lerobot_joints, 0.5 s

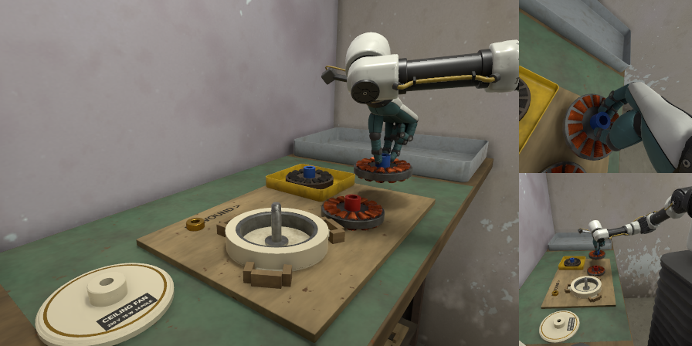R joints -7 59 96 25 -104 117, 297 -622 118, 0 0 -100, -42 -91 0, 21, tips 16 28 124, 24 66 125, 6 64 125, -10 43 56, -22 42 51. Torso joints 455. Base. Camera 231 122 295, 42 -86 -29, -90 -43 -3
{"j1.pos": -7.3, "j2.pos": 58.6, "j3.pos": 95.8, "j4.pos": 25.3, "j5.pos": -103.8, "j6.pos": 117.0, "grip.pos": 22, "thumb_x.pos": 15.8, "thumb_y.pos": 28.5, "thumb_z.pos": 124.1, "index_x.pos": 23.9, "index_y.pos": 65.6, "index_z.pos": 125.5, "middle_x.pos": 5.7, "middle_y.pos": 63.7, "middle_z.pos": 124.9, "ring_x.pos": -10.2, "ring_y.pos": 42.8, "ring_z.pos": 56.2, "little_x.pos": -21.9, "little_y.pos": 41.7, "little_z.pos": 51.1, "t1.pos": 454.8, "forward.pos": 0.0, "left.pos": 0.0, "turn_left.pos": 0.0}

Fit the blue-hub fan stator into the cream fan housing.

{"j1.pos": -4.4, "j2.pos": 49.2, "j3.pos": 108.6, "j4.pos": 12.8, "j5.pos": -107.7, "j6.pos": 101.3, "grip.pos": 6, "thumb_x.pos": 19.1, "thumb_y.pos": 60.5, "thumb_z.pos": 110.8, "index_x.pos": 21.0, "index_y.pos": 46.5, "index_z.pos": 118.5, "middle_x.pos": 5.5, "middle_y.pos": 50.3, "middle_z.pos": 118.7, "ring_x.pos": -10.6, "ring_y.pos": 42.4, "ring_z.pos": 55.7, "little_x.pos": -21.5, "little_y.pos": 41.6, "little_z.pos": 51.1, "t1.pos": 454.9, "forward.pos": 0.1, "left.pos": -0.1, "turn_left.pos": 0.0}
